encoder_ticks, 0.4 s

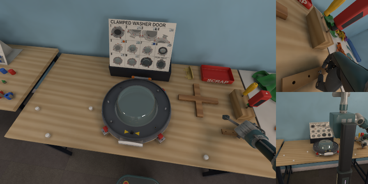R joints 16 55 -46 64 10 -47 79, 449 -559 816, -12 -22 -97, 70 -71 7, 10, tips 18 29 106, 18 65 108, 6 43 74, -10 41 66, -21 39 59. Torso joints 892. Base. Camera 124 3 1603, 57 8 -82, 13 -99 0
2231,2669,1525,2772,2160,1511,2947,10,18,29,106,18,65,108,6,43,74,-10,41,66,-21,39,59,892,0,0,2048

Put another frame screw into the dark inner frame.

2244,2663,1501,2752,2157,1523,2961,10,18,29,106,17,64,108,6,43,73,-10,41,66,-21,39,59,893,0,0,2048
